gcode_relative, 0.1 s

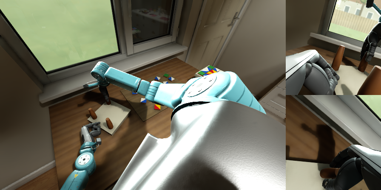R 545 -342 862, -25 15 -96, 81 -50 -30, 35, tips 15 22 124, 21 72 125, 4 72 125. L 484 -202 811, 17 -87 -46, -98 -11 -16, 0, tips 21 -44 80, 17 -49 125, 6 -43 74. Base. Head -57 47. Camera 102 -67 1383, 37 -58 -73, -84 -54 0

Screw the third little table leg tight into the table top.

T1 G91 G1 X-0.6 Y0.2 Z0.1 A0.4 B-0.2 C12.4 S34.9
